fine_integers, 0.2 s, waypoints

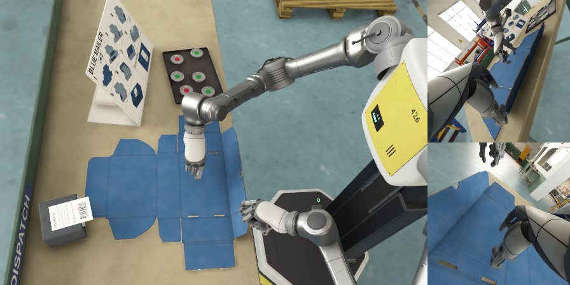R 598 -100 32, 0 0 -100, 7 100 0, 27, tips 15 21 122, 17 80 124, 7 47 80, -11 44 71. L 454 120 89, 34 -3 -94, -74 61 -29, 27, tips 15 -20 122, 17 -81 123, 6 -47 80, -11 -43 72. Base. Camera 725 492 1141, -15 -52 -84, -99 10 11
59826,-10011,3209,-1152,-31365,-1,2672,1479,2070,12207,1657,8017,12375,673,4708,8038,-1080,4364,7136,45420,11956,8881,-12395,25424,-2603,2732,1473,-2037,12211,1681,-8068,12336,627,-4710,8013,-1060,-4346,7173,0,0,0

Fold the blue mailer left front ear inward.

59864,-9792,3189,-1145,-31362,26,2653,1466,2144,12234,1636,8009,12376,674,4712,8074,-1079,4364,7146,45472,12173,8795,-12412,25423,-2618,2732,1461,-2048,12208,1655,-8112,12294,626,-4709,8004,-1085,-4347,7205,-8,-31,-1
